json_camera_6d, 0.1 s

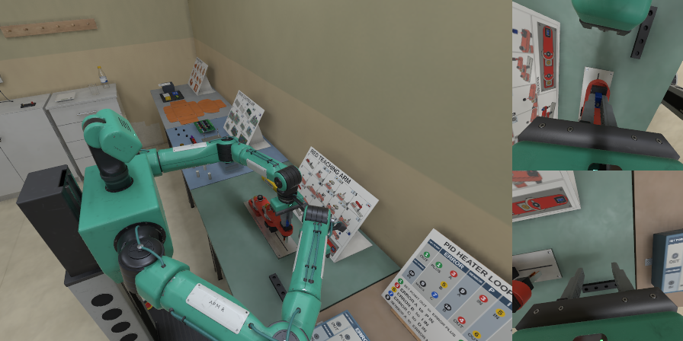R 191 312 930, 5 82 58, 41 51 -75, 53. L 113 192 1017, 4 80 60, -91 28 -31, 11. Base. Camera 1713, -4 -81 -58
{"right": {"position": [0.191, 0.312, 0.930], "rotation": [0.909, -0.276, 0.312, 0.414, 0.509, -0.755], "gripper": 0.053}, "left": {"position": [0.113, 0.192, 1.017], "rotation": [0.413, 0.529, -0.741, -0.910, 0.278, -0.309], "gripper": 0.011}, "base": [0.000, 0.000, 0.000]}

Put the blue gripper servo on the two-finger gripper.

{"right": {"position": [0.192, 0.312, 0.930], "rotation": [0.909, -0.276, 0.312, 0.414, 0.509, -0.754], "gripper": 0.053}, "left": {"position": [0.114, 0.193, 1.017], "rotation": [0.413, 0.529, -0.741, -0.910, 0.278, -0.309], "gripper": 0.025}, "base": [0.000, 0.000, 0.000]}
